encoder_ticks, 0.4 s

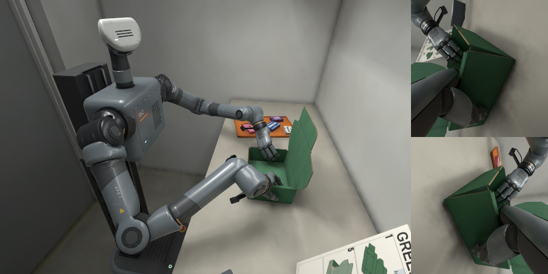R joints 24 35 -23 109 58 -63 -67, 621 -106 889, 61 4 -80, -6 100 1, 4, tips 17 43 122, 25 63 123, 6 62 124, -14 62 120. L joints 26 48 -28 109 68 -53 -67, 627 145 883, 61 -4 -79, 5 100 -2, 3, tips 17 -43 123, 25 -63 124, 6 -62 124, -14 -62 119. Torso joints 621. Base. Camera 492 -674 1483, -18 83 -53, 98 20 -3
2323,2444,1783,3293,2707,1333,1290,4,17,43,122,25,63,123,6,62,124,-14,62,120,2339,2589,1735,3285,2826,1441,1282,3,17,-43,123,25,-63,124,6,-62,124,-14,-62,119,621,0,0,2048

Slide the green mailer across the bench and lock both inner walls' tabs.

2320,2444,1783,3297,2704,1335,1293,0,21,68,109,24,53,120,6,53,120,-14,55,117,2337,2589,1736,3289,2823,1443,1286,0,22,-70,109,25,-50,120,6,-52,120,-15,-59,118,621,-1,0,2048
